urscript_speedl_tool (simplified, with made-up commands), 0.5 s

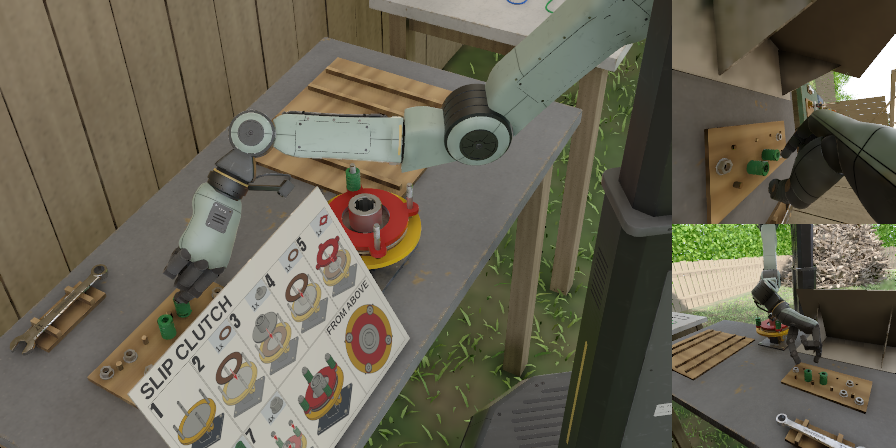R -311 1065 1002, -62 79 1, 0 0 -100, 23, tips 19 27 148, 20 86 150, 8 52 89, -13 48 80. Base. Camera 1149, -4 69 72, 100 6 0

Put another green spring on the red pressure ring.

speedl(in_tool([0.008, 0.003, 0.037, 0.00, 0.00, 0.00]), a=5)
rq_move(204)
set_thumb([0.000, 0.000, 0.000])
set_index([0.000, 0.000, 0.000])
set_middle([0.000, 0.000, 0.000])
set_ring([0.000, 0.000, 0.000])
set_base([0.000, 0.000, 0.000])
